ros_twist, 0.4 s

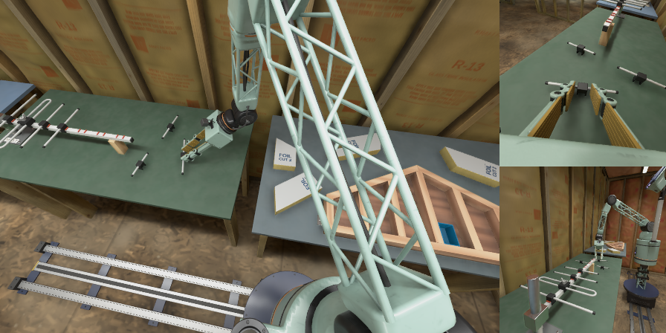R 557 600 43, -23 73 -64, 95 30 0, 42. Base. Camera 49 223 799, 54 10 -84, 18 -98 0

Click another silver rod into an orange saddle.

twist: {linear: {x: -0.001, y: 0.002, z: -0.001}, angular: {x: -0.01, y: 0.00, z: 0.00}}
gripper: {position: 0.002}
cmd_vel: {linear: {x: 0.000, y: 0.000}, angular: {z: 0.000}}
